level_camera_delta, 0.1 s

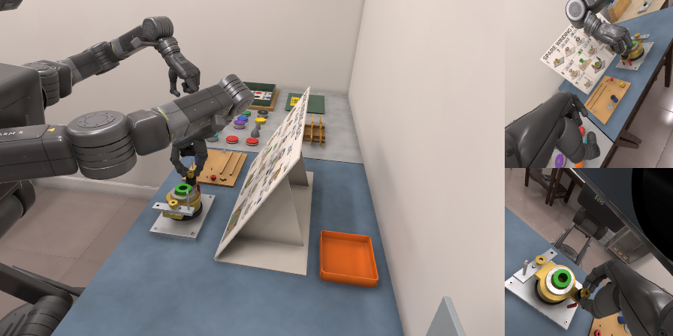R -138 439 741, 0 100 0, -100 0 8, 13, tips 15 33 124, 23 62 125, 6 60 124, -10 41 63, -22 40 57. L -201 360 1045, 1 100 0, -82 0 58, 18, tips 16 -23 107, 17 -70 108, 6 -44 74, -10 -40 66, -22 -39 59. Base. Camera 533, 2 50 87, 100 -3 0

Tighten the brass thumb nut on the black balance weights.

R499500500500505500487t501511496i500496499m500497499r500500497l501501498 L500500500500500500501t500500500i500500500m500500500r500500500l500500500 B500500500
